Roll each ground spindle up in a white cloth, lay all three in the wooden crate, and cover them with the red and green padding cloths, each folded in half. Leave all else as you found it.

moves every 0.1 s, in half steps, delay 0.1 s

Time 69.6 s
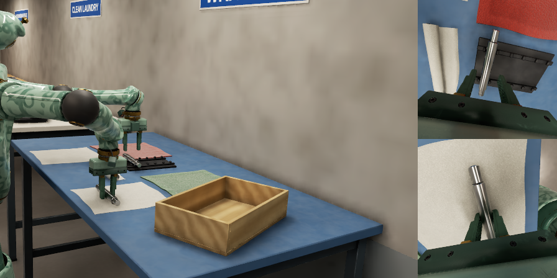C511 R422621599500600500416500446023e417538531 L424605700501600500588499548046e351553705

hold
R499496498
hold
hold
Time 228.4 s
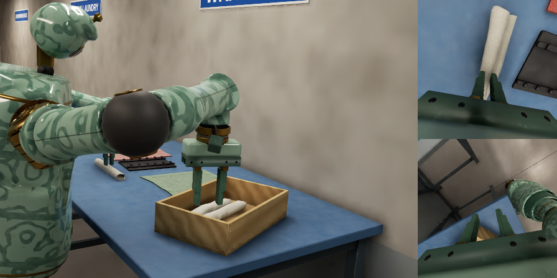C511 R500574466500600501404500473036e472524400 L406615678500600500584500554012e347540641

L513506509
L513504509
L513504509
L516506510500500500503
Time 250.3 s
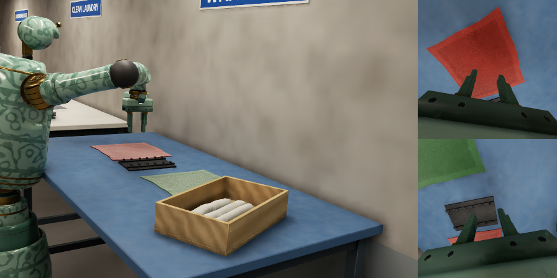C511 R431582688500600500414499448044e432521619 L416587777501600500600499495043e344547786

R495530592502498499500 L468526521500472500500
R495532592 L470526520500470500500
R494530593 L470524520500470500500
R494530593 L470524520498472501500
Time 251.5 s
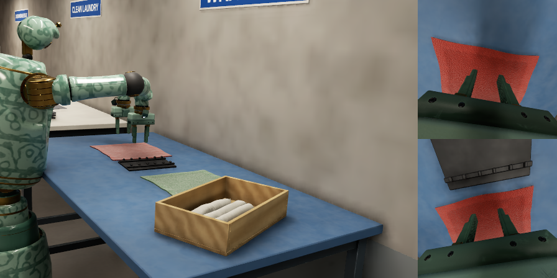C511 R428606741499600500415499447044e427537670 L399609788500600500587500550043e327558797

R498560510 L497552499500494500500
R497544504 L497538499500496500500
R500522500 L498518501
L499506498
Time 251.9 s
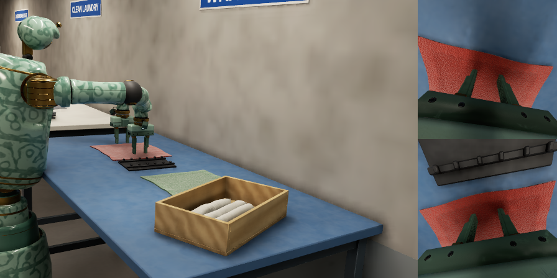C511 R427618742500600499416500446044e425543673 L398619788500600500585500553043e326563796

R500498500
hold
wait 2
R500498500 L498498501
hold
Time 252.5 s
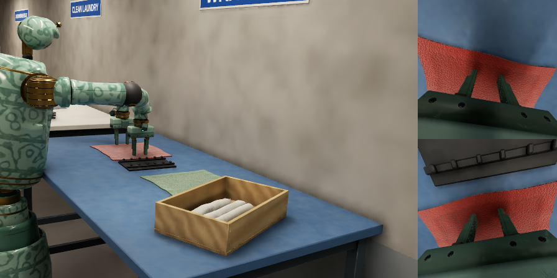C511 R427618743500600500416500446044e425543673 L398619788500600500585500553043e326563796

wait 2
R500500500
R500502500 L497502499
R499504498 L497504499
R499506498 L500506500
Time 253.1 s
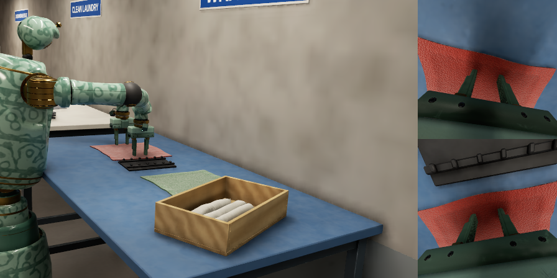C511 R428619743500600500416500446044e425544673 L398620788500600500585500553043e326563796

R499506498 L500506500
R500506500 L499506498
hold
hold
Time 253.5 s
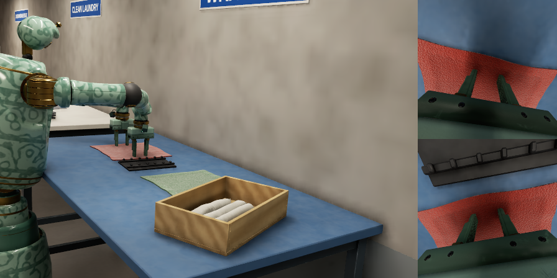C511 R428619743500600500416500446044e425544673 L398621788500600500585500553043e326564796

L500500500
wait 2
R499504498 L500502500
L500504500
L500506500
R500506500 L500506500
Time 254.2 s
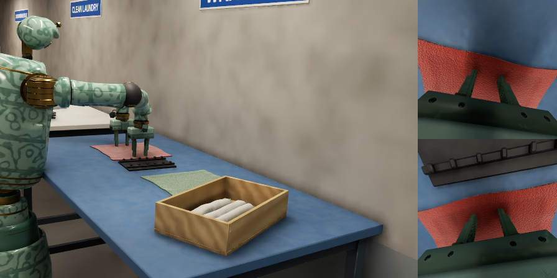C511 R428620743501600500416501446044e425544673 L398621788500600500585500553043e326564796

hold
L500506500
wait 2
R499506498500500500497 L500506500500500500497
hold
R500504500500500500497
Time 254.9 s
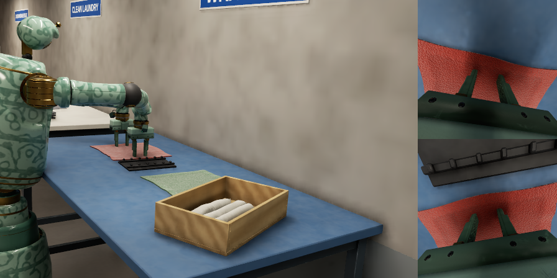C511 R428620743501600500416501446042e425544673 L398621788500600500585500553041e326564796

L500506500500498500497
R500506500500500500497
L499504498500500500497
R499506498500500500497
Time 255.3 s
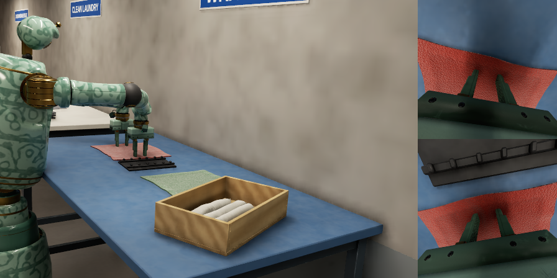C511 R428620743501600500416501446036e425544673 L398621788500600500585500553035e326564796

L500506500500500500497
R500504500498500501497
L498506501500500500497
R500506500500500500497
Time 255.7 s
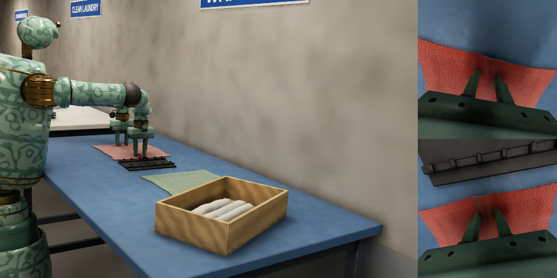C511 R428619743500600500416500446031e425544673 L398621788500600500585500553030e326564796

L498506501500500500497
R499506498500500500497
L500506500501500502497
R499506498500500500497
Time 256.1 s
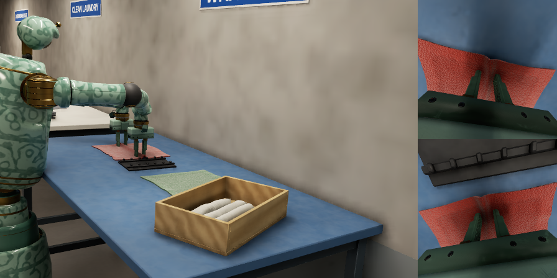C511 R428620743501600500416501446026e425544673 L398621788500600500585500553025e326564796

L498506501500500500497
R500506500498500501497
L498506501500500500497
R499506498500500500497
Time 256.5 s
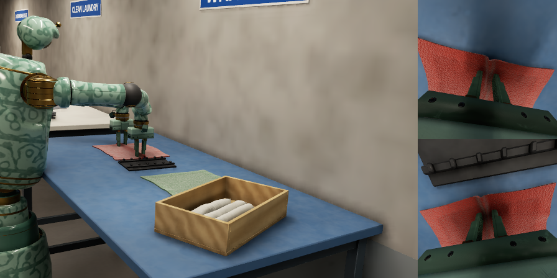C511 R428620743500600500416500446020e425544673 L398621788501600500585500553019e326564796

L500506500501500502497
R499504498500500500497
R500506500 L497506499500500500497
R500506500498500501497
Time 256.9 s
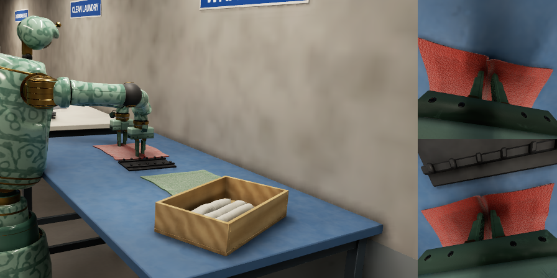C511 R428620743501600500416501446015e425544673 L398621788500600500585500553014e326564796

L498506501500500500497
R499506498500500500497
L500506500501500502497
R499506498500500500497
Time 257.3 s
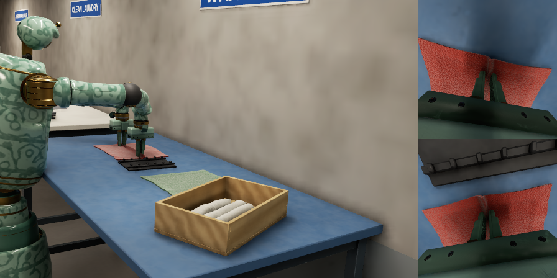C511 R428620743501600500416501446009e425544673 L398621788500600500585500553008e326564796

L498506501500500500497
hold
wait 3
L497508499501500502507
hold
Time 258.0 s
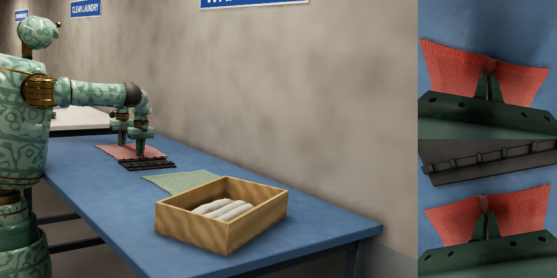C511 R428620743501600501416501446006e425544673 L398621788501600500585499553005e326564796

L498506501
L498506501498500501500
hold
hold
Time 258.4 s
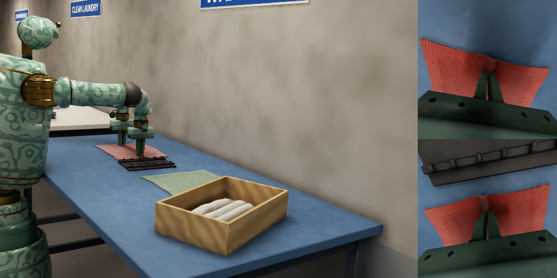C511 R428620743501600501416501446006e425544673 L398621788500600500585500553005e326564796

hold
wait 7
R499506498498500501490 L498508501500500500490
R499502498 L498504501
R499490498 L497492499
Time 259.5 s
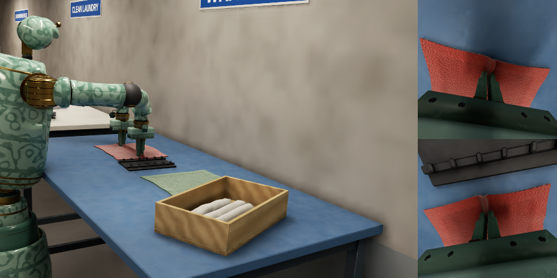C511 R428619743500600500416500446005e425544673 L398621788501600500585500553004e326564796

R499472498 L499474498501500502500
R498448501 L499450498
R498432501 L499432498
R497428499 L497426499
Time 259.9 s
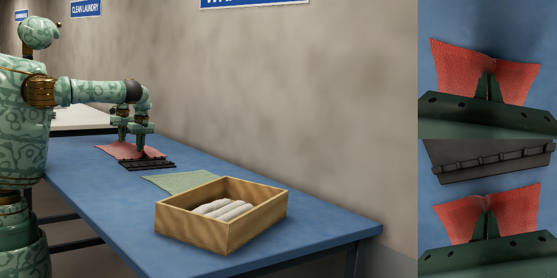C511 R427610743500600500416500446005e426538672 L398612788500600500585500553004e326559797

R499428498 L500428500
R498428501 L500428500
R496428500 L497428499
R488434499498502501500 L490434498
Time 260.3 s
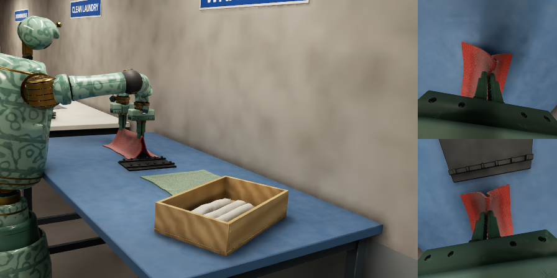C511 R427595743500600500416500446005e425529671 L398597788500600500585500553004e327550799

R481442498 L484442499501502502500
R465452498500506500500 L477452503501506502500
R451460496500512500500 L470460506500512500500
R434470493500518500500 L462470508500518500500
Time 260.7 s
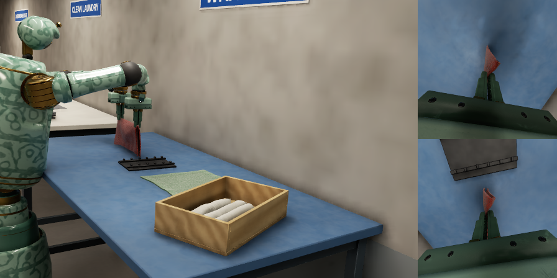C511 R420585742500600500413500450005e424523670 L394587789500600500587500550004e323544801

R422476493500520500500 L454478507500520500500
R418482493498520501500 L450484508501520502500
R414484494499520503500 L445486508501520502500
R412486495501520502500 L445486508500520500500
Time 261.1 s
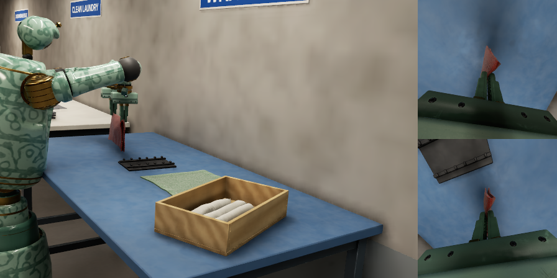C511 R404581741500600499407500463005e423520671 L384583790500600501593500537004e314542805

R411486494500520500500 L445486506500520500500
R410486494500520500500 L446486505499520503500
R411486496498520501500 L446486505499520503500
R411484496499520503500 L446486505500520500500
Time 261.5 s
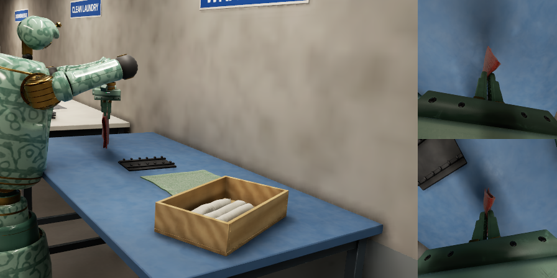C511 R385578740500600500403500477005e419518676 L373580792500600501597500523004e304541808

R411484498501520502500 L445488503500520500500
R411486498500520500500 L445486503501520502500
R411486498500520500500 L447486502501520502500
R419486499500518500500 L452488502500518500500
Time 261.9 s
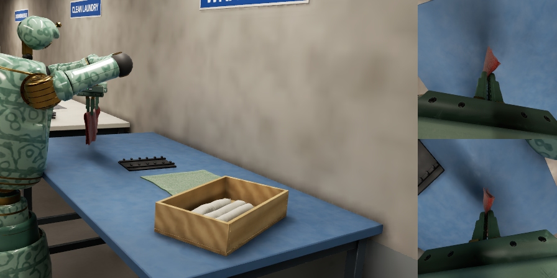C511 R366575739500600500400500491005e412516683 L362577792500600501600499509004e293540809

R428488501500516500500 L456488502498516501500
R444490500501512502500 L467490501499512503500
R459494499501510502500 L476492501501510502500
R478496500 L488498499
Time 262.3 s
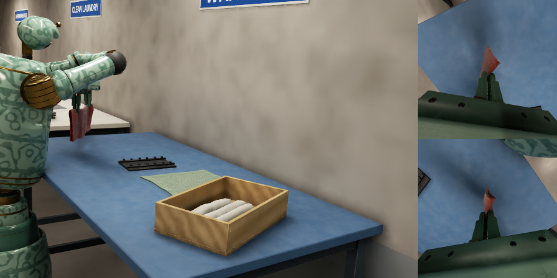C511 R354574739499600500400499501005e406515688 L354575793500600501600500500004e287540810

L495498498
L499500498
hold
hold
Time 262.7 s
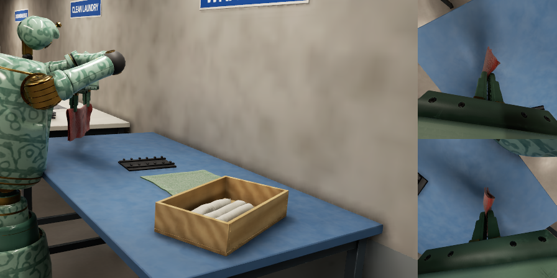C511 R353573739499600500400499501005e406515689 L354575793500600501600500499004e286540810

hold
hold
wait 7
B499495499
B497486497
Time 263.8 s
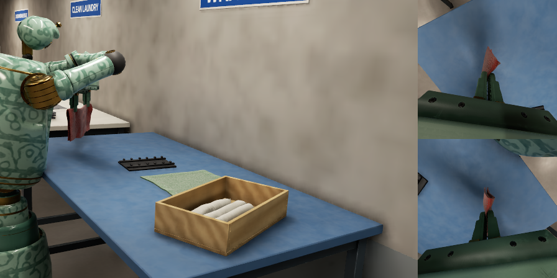C511 R353574739499600500400499501005e406515688 L354576792500600500600500499004e286540809

B495476495
B493468494
B492461492
B491454491
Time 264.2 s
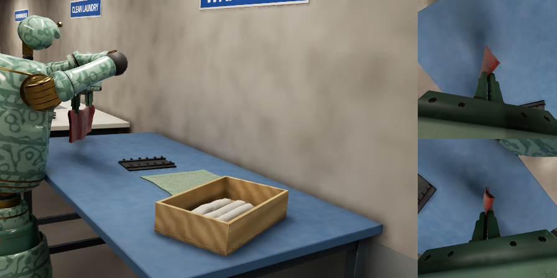C511 R360573726499600500400499503005e411515675 L361575780500600501600500497004e294540798

B489447489
B488442488
B487440488
B487438488
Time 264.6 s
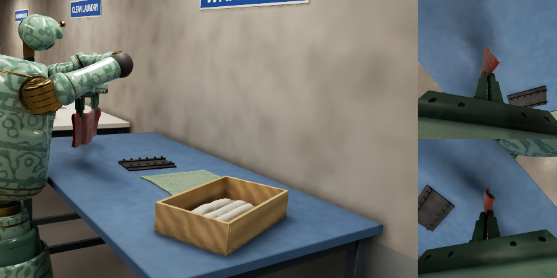C511 R371573702499600500400499506005e421515649 L374575755500600501600500494004e308540776

B486437487
B486436487
R500498496 B487438488
B488442488
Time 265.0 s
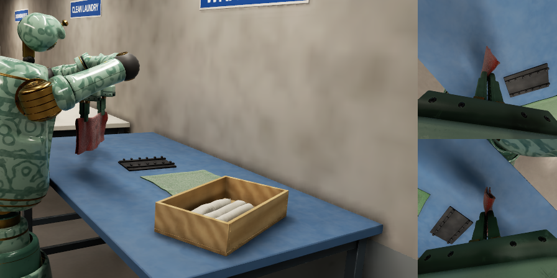C511 R383573675499600500401499510005e431515620 L388575728500600501600500490004e322540751

B489447489
B490453490
B492460492
B493468494
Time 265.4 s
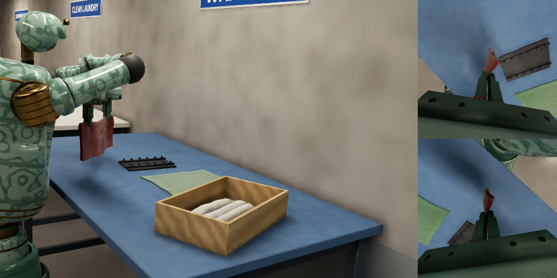C511 R391573654499600500401499513005e437515598 L398575707500600501599500487004e332540732

B495476495
B497485497
B499493498
B502494496
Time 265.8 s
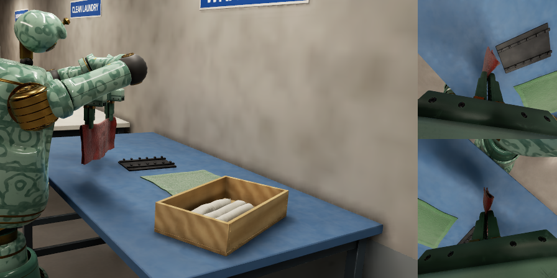C511 R394573646499600500401499514005e440515590 L401575699500600501599500486004e336540725

B506489490
B509481483
B512474476
B516466470
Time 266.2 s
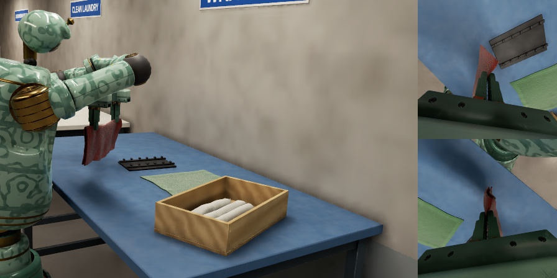C511 R403573639499600500402499518005e446515580 L413575692500600501598500482004e349540720

B519460465
B520455460
B521451456
B523447453
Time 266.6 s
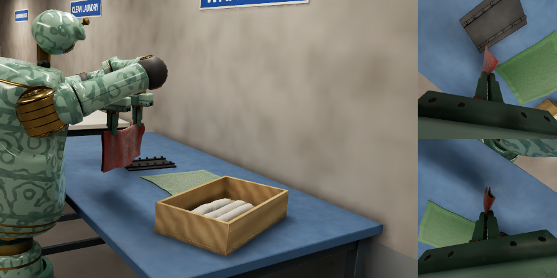C511 R424573619499600500404499529005e461515555 L440576670500600500596500471004e380540705

B524446453
B524445452
B523447453
B523449455
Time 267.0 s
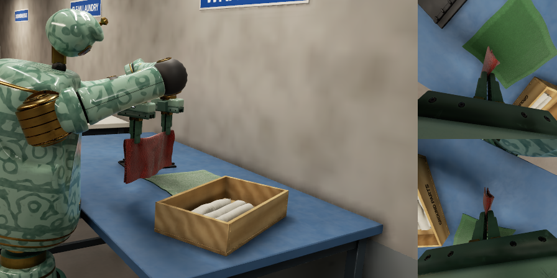C511 R448573591499600500409499542005e475515523 L470576639500600501591500458004e416540682

B521454459
B519458463
B517463468
B514470474
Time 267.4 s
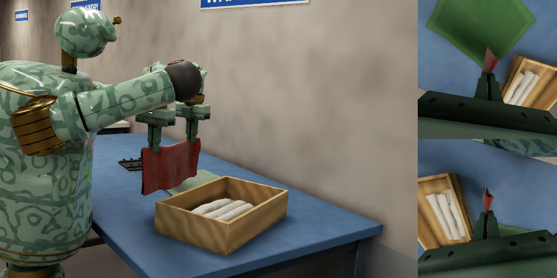C511 R463573566499600501415499552005e483515496 L491575612500600501586500448004e441540661

B510477480
B507485487
B503493494
hold
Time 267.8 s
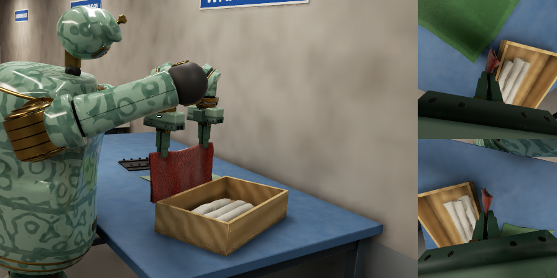C511 R468573556499600501417499556005e485515485 L498575600500600501583500445004e450540652

hold
hold
hold
hold
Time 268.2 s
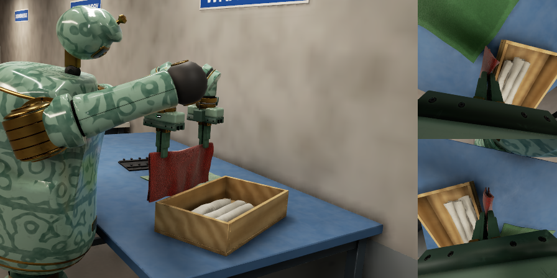C511 R468573556499600500417499556005e485515485 L498575601500600501583500445004e450540652

hold
hold
hold
hold
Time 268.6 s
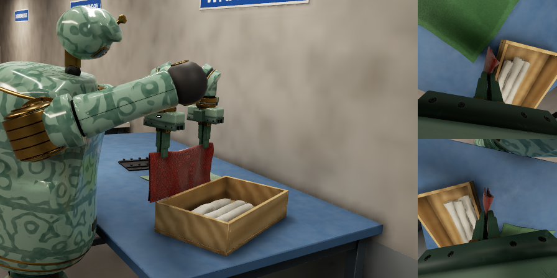C511 R468573556499600500417499556005e485515485 L497575601500600501583500445004e450540652

hold
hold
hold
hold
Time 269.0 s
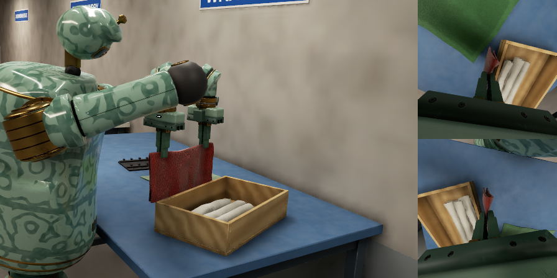C511 R468573556499600500417499556005e485515485 L497575601500600501583500445004e450540652

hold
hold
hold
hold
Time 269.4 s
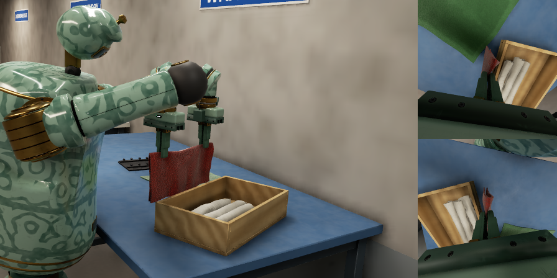C511 R468573556499600500417499556005e485515485 L497575601500600501583500445004e450540652

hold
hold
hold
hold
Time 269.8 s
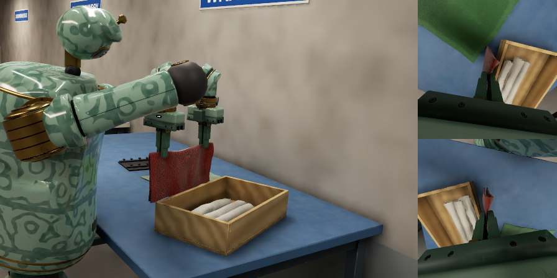C511 R468573556499600500417499556005e485515485 L497575601500600501583500445004e450540652

R500500500 L500500500
R505506497 L505506497
R510514493 L510512493
R517520489 L517520489
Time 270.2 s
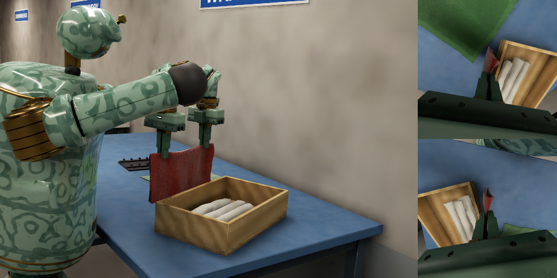C511 R469575556499600500417499556005e485516485 L499577600500600501583500445004e451541651

R520524487 L523524488
R524524486 L526524485
R526522485501500502500 L527520482501500502500
R527518482502500504500 L528516481503500505500
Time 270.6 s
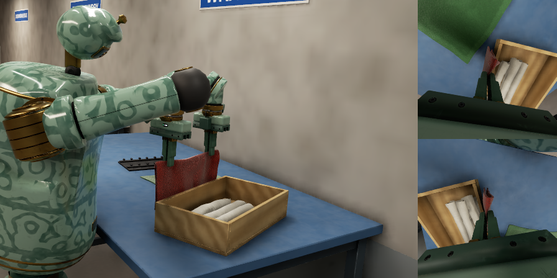C511 R474580553499600501417499555005e487519481 L504582597499600501583501445004e456543648

R528516479505500504500 L528514481503502505500
R529516478505500504500 L528514479503502505500
R528516479503500505500 L528514479505500504500
R528516481504502507500 L528514481505500504500
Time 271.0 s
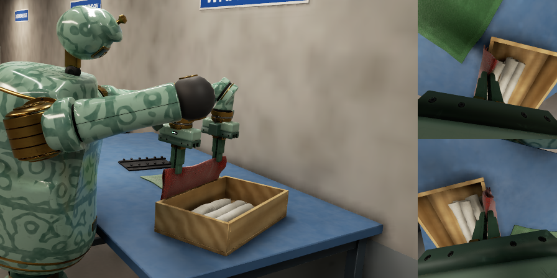C511 R480583549495600503417494555005e489523475 L510585593494600503583506445004e463544642

R527518482505502506500 L527516482505500504500
R524520481505500506500 L525520483505500506500
R524520481505500506500 L524520481505500506500
R525522483506500508500 L524522481505500506500
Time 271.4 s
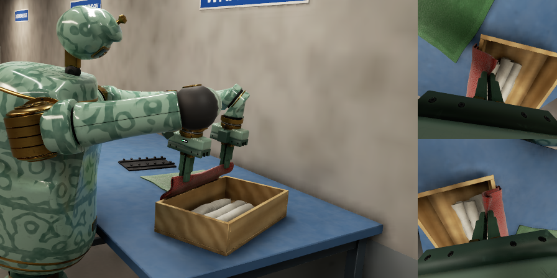C511 R486588545490599507417488555005e491527469 L516589590490599507583512445004e469545635

R523524484505500509500 L525522483506500508500
R522524482505500509500 L525524483505500509500
R522524482506502508500 L523522484505500509500
R523524484506502508500 L522524482505502506500
